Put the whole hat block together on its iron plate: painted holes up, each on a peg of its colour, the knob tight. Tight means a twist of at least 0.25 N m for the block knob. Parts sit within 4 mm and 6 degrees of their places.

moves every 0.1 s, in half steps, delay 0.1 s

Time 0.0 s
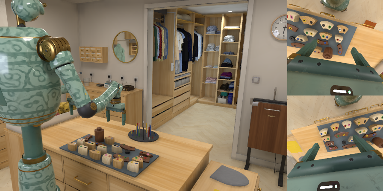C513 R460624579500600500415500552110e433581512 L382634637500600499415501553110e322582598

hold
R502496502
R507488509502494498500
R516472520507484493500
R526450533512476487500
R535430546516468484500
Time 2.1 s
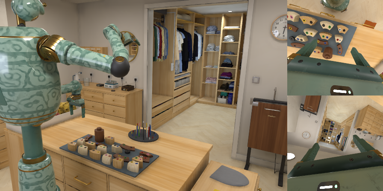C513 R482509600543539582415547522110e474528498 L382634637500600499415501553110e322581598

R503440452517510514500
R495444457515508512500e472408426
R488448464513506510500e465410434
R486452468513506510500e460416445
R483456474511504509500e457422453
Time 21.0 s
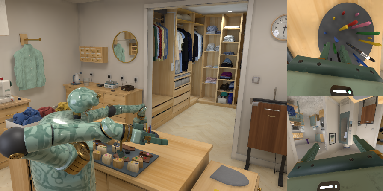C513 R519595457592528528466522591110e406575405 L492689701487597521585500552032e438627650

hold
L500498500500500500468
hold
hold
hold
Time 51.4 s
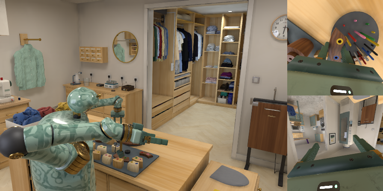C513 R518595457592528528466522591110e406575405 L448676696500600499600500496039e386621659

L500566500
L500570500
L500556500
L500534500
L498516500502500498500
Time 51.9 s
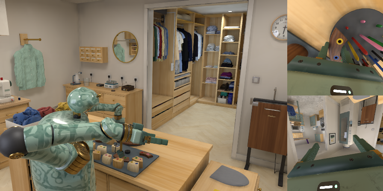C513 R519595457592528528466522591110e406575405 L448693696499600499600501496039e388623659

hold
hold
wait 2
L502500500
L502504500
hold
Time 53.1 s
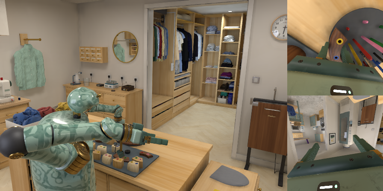C513 R518595457592528528466522591110e406575405 L449695696500600499600500497039e389623659

L502502498
L500502498
L498504500
L498504500
L498504500
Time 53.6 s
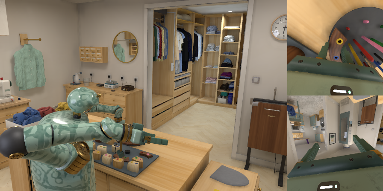C513 R518595457592528528466522591110e406575405 L449697696500600499600500497039e389623659

L498504500
L498506500
L498508498
hold
hold
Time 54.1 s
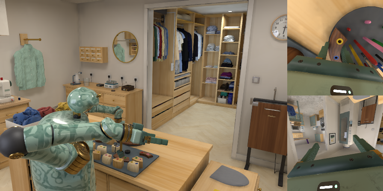C513 R519595457592528528466522591110e406575405 L448698696500600499600500497039e389623659

hold
L498498498500500500510
L498498498500500500508
hold
hold
hold
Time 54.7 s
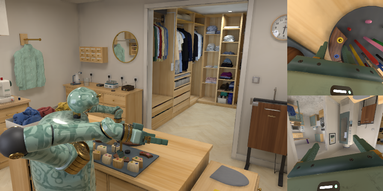C513 R518595457592528528466522591110e406575405 L448698696500600499600500497047e389623659

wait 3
L500482498
L500448498
L498412500
L498384500
L476386497500504502519
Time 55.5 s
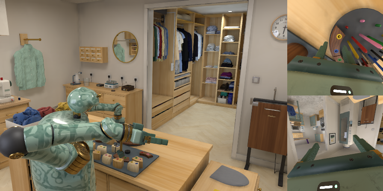C513 R519595457592528528466522591110e406575405 L448688696500600500600500497047e386622659

L434416495498512502500e447502488
Re498500502 L398446492498518500500e420510477
L376470492500522500500e405510465
L368486489500524502500e404504457
L366500489498524502500e405500447
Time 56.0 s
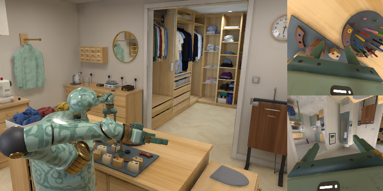C513 R518595457592528528466523591110e406575406 L429667695501600500599499484066e369622653

L368512489498522502500e414500444
L368524489500522502500e417502436
L380538490500522502500e432508442
L402552491500518502500
L436558495500512500500
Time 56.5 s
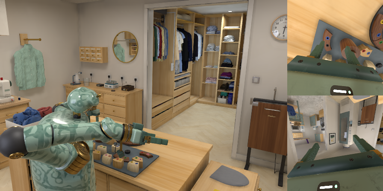C513 R518595457592528528466523591110e406575405 L394672692500600500593500463066e346624638

L466552498
L486536498
L496516498500500502500
hold
L500498500
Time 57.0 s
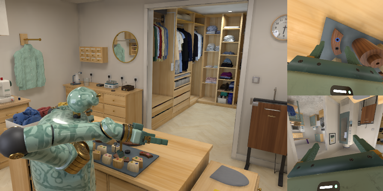C513 R518595457592528528466522591110e406575405 L385683692500600500591500458066e342627633

hold
hold
L504522502500504498500
L509546505500506498500e508530503
L507560505500506498500
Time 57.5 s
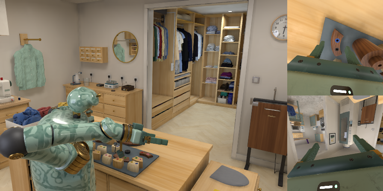C513 R518595457592528528466522591110e406575405 L385686692500600500590500457066e342628633

L504562502
L500548500
L500530498
L500514500
L500504500
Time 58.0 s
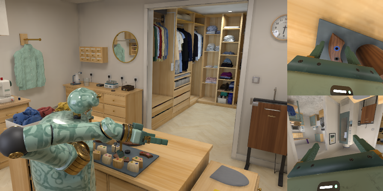C513 R518595457592528528466522591110e405575406 L386699692501600500589499455066e344635634

hold
hold
L500498500500500500463
hold
hold
hold
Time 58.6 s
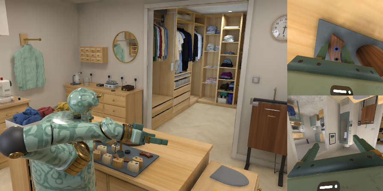C513 R518595457592528528466522591110e405575406 L386699692501600500589499455042e344635634

hold
hold
L498474500
L502444500500502500500e496476502
L516418500500512500500e501464508
L536402502500528500500e512454519
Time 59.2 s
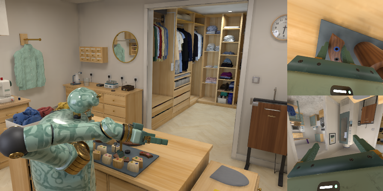C513 R518595457592528528466523591110e406575406 L387691693501600500588499453042e343632634

L562408505500548502500e530452536
L586420508500564502500e547454548
L595436511500572502500e557462551
L596450509500576500500
L596464509500574500500
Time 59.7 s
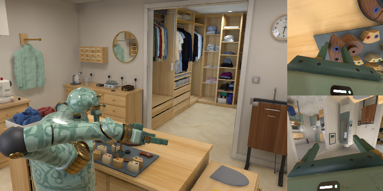C513 R518595457592528528466523591110e406575406 L407669694500600500552500415042e352620643

L593474511500572500500
L583486509500564500500
L572496506500556498500
L552508504500540498500
L532516504500526500500
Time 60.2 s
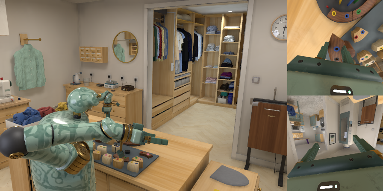C513 R519595457592528528466522591110e406575405 L429665696500600499494499400042e370616653

L516512502502512500500
hold
hold
hold
B500500499
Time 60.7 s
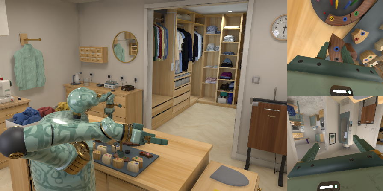C513 R518595457592528528466522591110e406575405 L432667696500600500486500401042e373617655

B497502495
B490507487
B484512477
B478516468
B473520461
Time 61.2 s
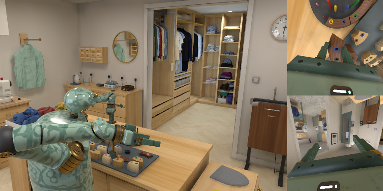C513 R509595453593528523470522593110e397575407 L436667697500600500481500402042e374617657

B469524456
B466526451
B465527448
B465527448
B466526451
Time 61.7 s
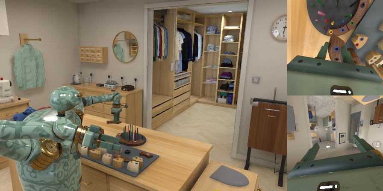C513 R476595445596528506487522597110e358575418 L447667697500600500464500407042e379617669

B468524454
B472521460
B477517467
B483513475
B489508485
